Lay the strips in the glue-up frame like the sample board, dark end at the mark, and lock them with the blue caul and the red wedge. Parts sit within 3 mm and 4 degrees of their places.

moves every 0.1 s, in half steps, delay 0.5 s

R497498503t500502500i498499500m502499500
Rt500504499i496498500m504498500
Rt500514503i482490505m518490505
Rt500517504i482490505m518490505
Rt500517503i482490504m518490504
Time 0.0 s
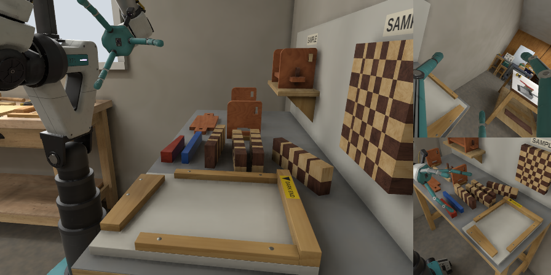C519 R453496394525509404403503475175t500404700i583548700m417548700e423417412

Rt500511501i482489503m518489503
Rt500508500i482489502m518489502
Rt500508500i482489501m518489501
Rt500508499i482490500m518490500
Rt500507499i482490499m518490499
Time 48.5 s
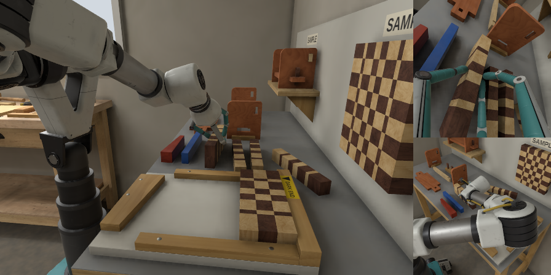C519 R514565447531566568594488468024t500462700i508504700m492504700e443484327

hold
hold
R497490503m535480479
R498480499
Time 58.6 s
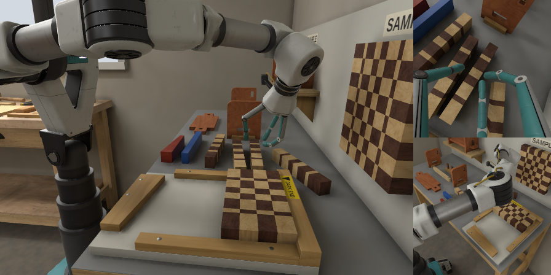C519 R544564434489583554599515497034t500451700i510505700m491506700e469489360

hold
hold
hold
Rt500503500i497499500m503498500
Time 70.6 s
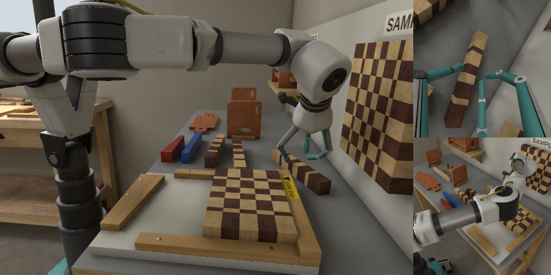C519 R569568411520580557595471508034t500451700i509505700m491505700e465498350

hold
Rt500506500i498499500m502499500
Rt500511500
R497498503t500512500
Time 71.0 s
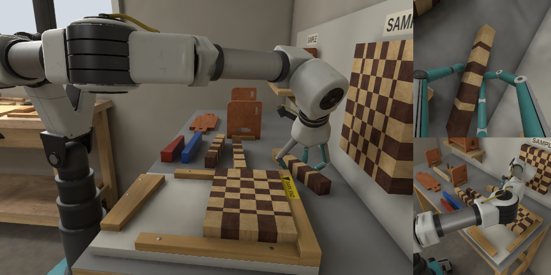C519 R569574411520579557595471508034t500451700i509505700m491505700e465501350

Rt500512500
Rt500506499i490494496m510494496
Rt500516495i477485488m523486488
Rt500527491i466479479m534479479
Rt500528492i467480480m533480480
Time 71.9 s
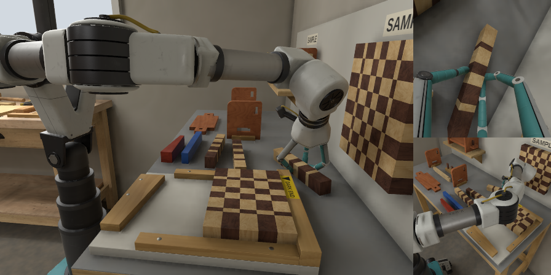C519 R569574411520580557595471508017t500464698i504502698m497503698e465501350

hold
hold
R499496502
hold
hold
R497496503
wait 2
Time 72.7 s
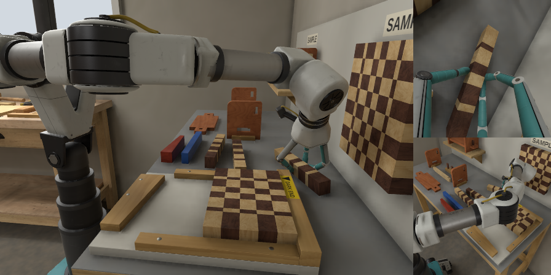C519 R569574411520580557595471508016t500465698i504503698m497503698e465501350

R494486500
R491472498e500486497
R478450489499502502500e484466478
R463432479499506502500e470452458
R439424463497508503500
R423426452497510503500t500528493
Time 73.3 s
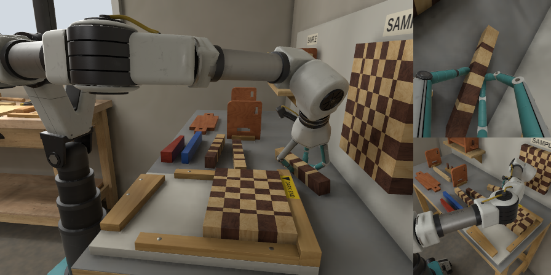C519 R569574411520580557595471508016t500465698i503502698m497503698e465501350

R407444443496512505500
R399462439495514506500e413460417
R395478435496514507500e408468420
R393486434496514507500e404474428
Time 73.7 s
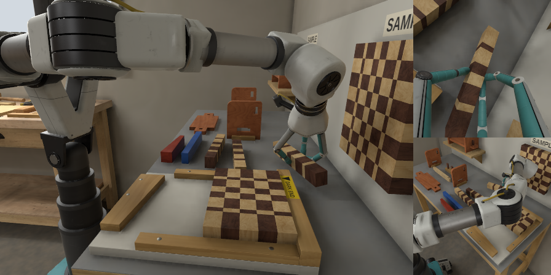C519 R563563408521580556596471505016t500465698i503502698m497503698e459492343

R393490434496514507500e400482432
R393494434496514507500e399494436
R395494435496514507500e397498442
R395494435496514507500e393504447
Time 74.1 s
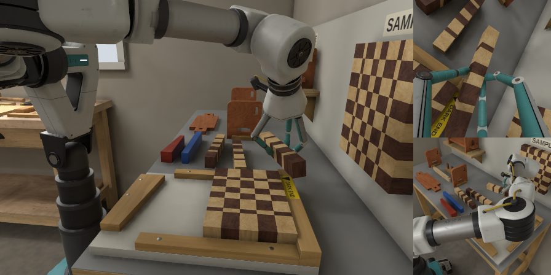C519 R546556396523582552597474498016t500465698i503502698m497503698e443484327

R395494435496514507500e390508453
R395496435496512507500e386514457
R400506438496512507500e395522465
R412514445498512506500e403526472
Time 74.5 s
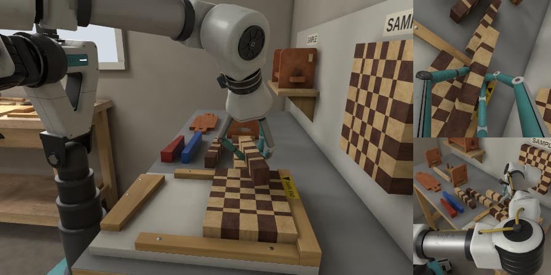C519 R527555383525584548597477489016t500465698i503502698m497503698e424481315

R433520461498508506500
R457518476497506503500
R478512489
hold
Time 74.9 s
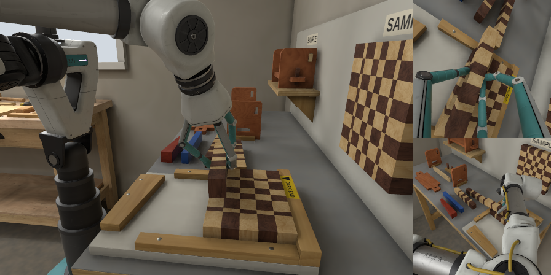C519 R508555371526586544596480481016t500465698i503502698m497503698e404483307

hold
hold
R498510506500498506500
R498524506502496510500
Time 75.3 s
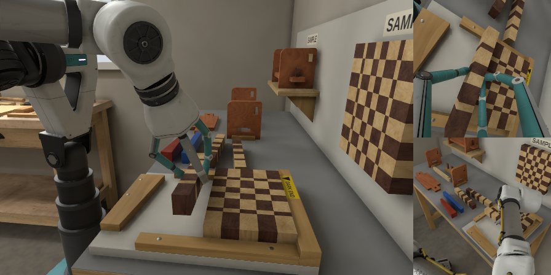C519 R499559365527587542596482477016t500465698i503502698m497503698e393487304

R498534506
R499532504
R498522509
R498514514
R498514511504500498500
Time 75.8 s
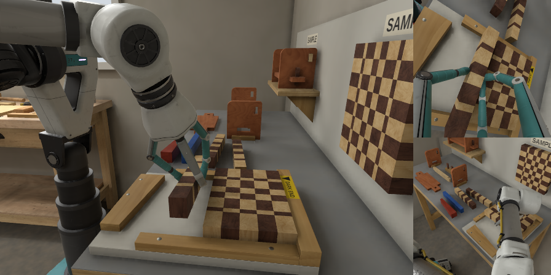C519 R499561365525587542596484477016t500465698i503502698m497503698e395487305

R499518504510500498500
R497518497513500498500i466480480
R498516496513500498500
R498510499508500499500
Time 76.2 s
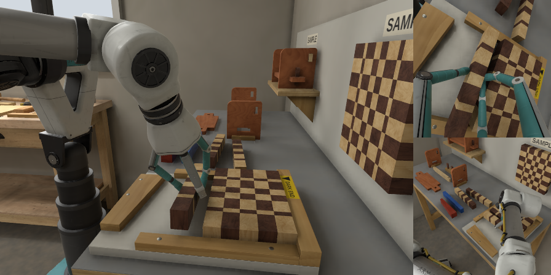C519 R498566366522587543597486478016t500465698i503502698m497503698e397488305

Rm534480480
hold
hold
Rt500485501i506503502m494503502
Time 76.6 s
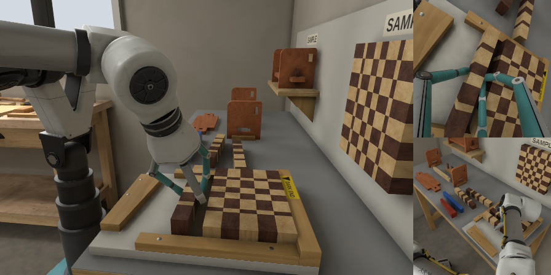C519 R498570366523585548597487478016t500465698i503502698m496503698e396491304

Rt500483501
Rt500482501
hold
Rt500501500
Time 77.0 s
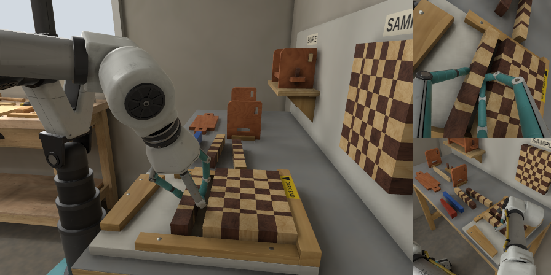C519 R498571366523583550597487477016t500465698i503502698m497503698e395492304

Rt500505500
hold
hold
hold
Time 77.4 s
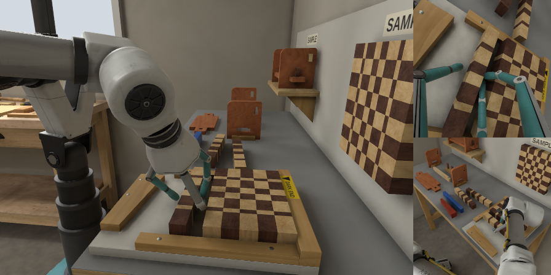C519 R498571366523583550597487477037t500446699i509505700m491505700e395492304

R498478506493484483500
R498462511489470467500
R497458516484458454500
R500468518484458454500e466506497
R512482513488472468500
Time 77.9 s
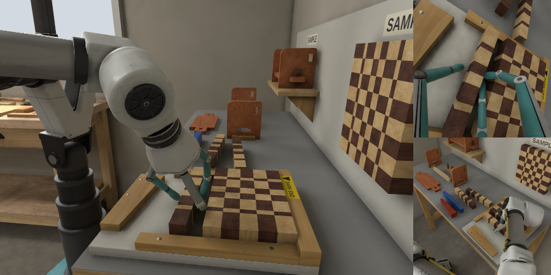C519 R498571366523583550597487477034t500451699i509505700m491505700e395492304

R526492507495486485500
R534496500
R535498499t500501501
R527496499
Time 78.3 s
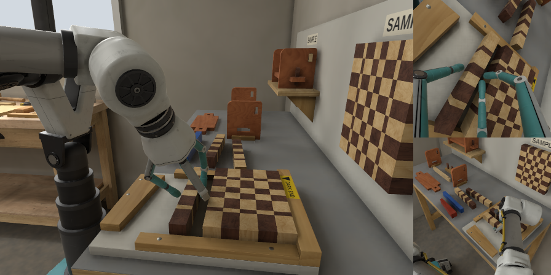C519 R499565367530582549594467497034t500451699i509505700m491505700e390493303

R517496502t500502501
Rt500502500
Rt500502499
R500498503t500503498
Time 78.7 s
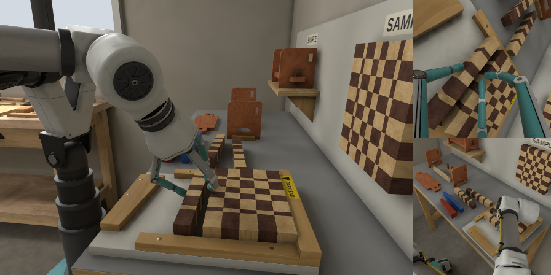C519 R504564368533580549591458507034t500450699i509505700m491505700e394492304

Rt500504498
Rt500505499
R497498503t500506500
R489498504t500506501
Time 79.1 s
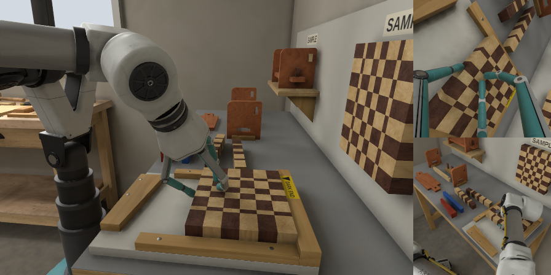C519 R507564368533580549591458507034t500450700i509505700m491505700e396491304

R483496504t500506502
R483486504t500504502
R489474506t500499502
R500462521502502501500t500496500
R510458540506502505500t500496499
R522466566511504509500e543474511
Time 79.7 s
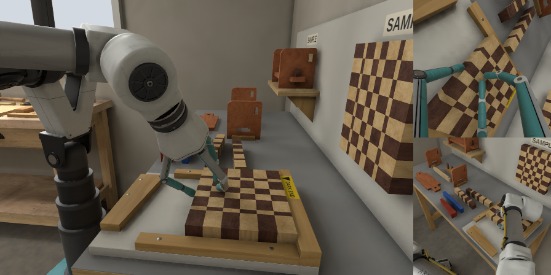C519 R506564368533580549591458507032t500454699i509505700m491505700e395492304

R533480587515506510500e561474515
R540492601516508512500t500499499e577478521
R544500605516508512500e580486524
R544506605518508513500e586490529
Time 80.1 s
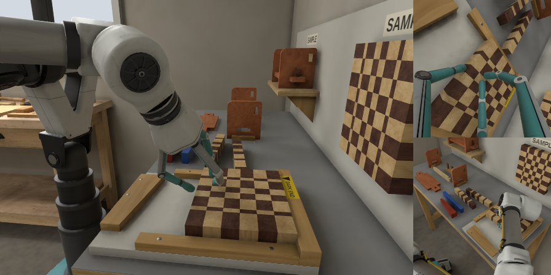C519 R505559370534580550591458506032t500453701i509505700m491505700e395490304

R543510606518508513500e584500531
R543514606518508513500e586504535
R542516608518508513500e585510536
R543516606518508513500e582510542
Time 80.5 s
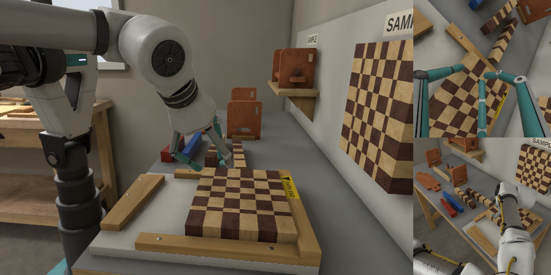C519 R511556385530577556593464499034t500451700i509505700m491505700e408485308

R542516605518506513500
R541516602517506514500
R540514595515506513500
R528510575512504510500
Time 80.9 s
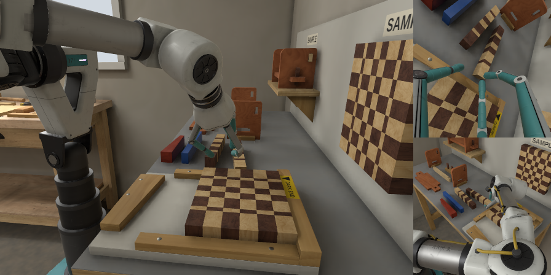C519 R519558404526574562596473491034t500451699i509505700m491505700e425485315

R519506551509504505500e531518522
R509502526506502502500e515512510
Re506504505
hold
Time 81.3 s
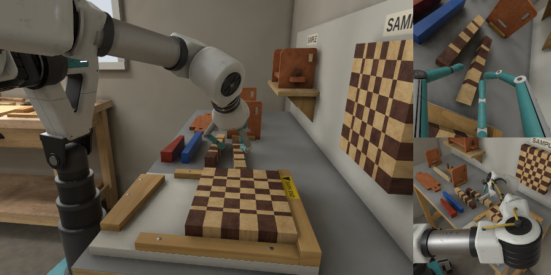C519 R527561423522569569597484485034t500451699i509505700m491505700e440487323

hold
hold
hold
hold
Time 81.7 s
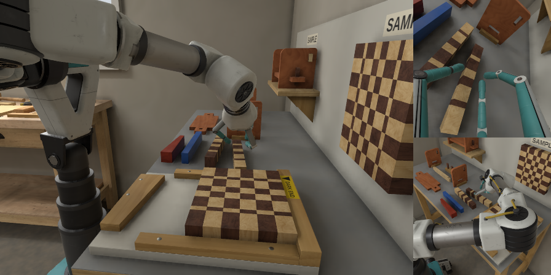C519 R530562432521566572598488482034t500451699i509505700m491505700e444489327

R499512502
R499526502
R499544502
R500548503501500498500
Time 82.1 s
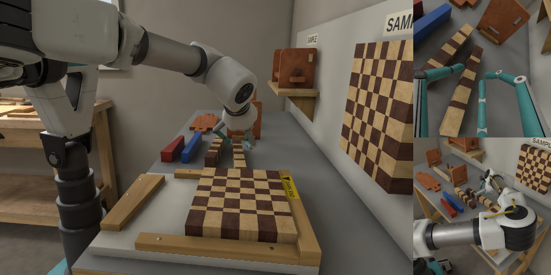C519 R530563432521566572598488482034t500451699i509505700m491505700e444489327

R500544503
R500532503
R497518503
hold
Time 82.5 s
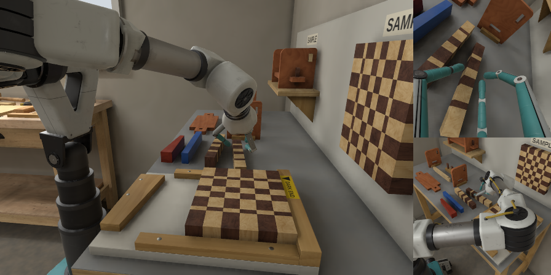C519 R531567431521566572598488482034t500451699i509505700m491505700e445491327

hold
hold
Rt500503500i497498500m503498500
Rt500505500i495497500m505497500
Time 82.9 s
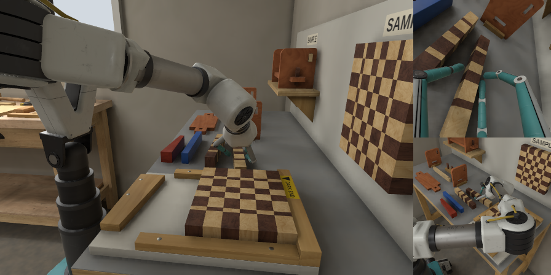C519 R531574431521565573598488482034t500451699i509505700m491505700e446496327

Rt500505501i495497500
Rt500505501i496498500m504497500
Rt500505500
Rt500505499i497499499
Rt500502499i496499498m504499498
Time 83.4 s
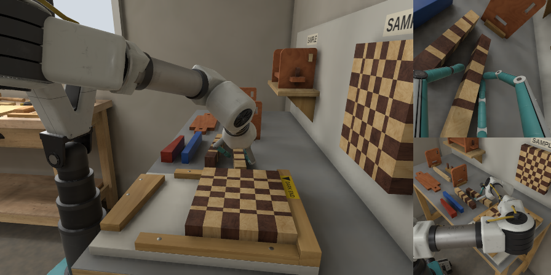C519 R531574431521565573598488482028t500454699i506503700m494504700e446496327

Rt500509498i486493493m514493493
Rt500521495i473485485m527486485
Rt500531492i462479477m538480477
hold
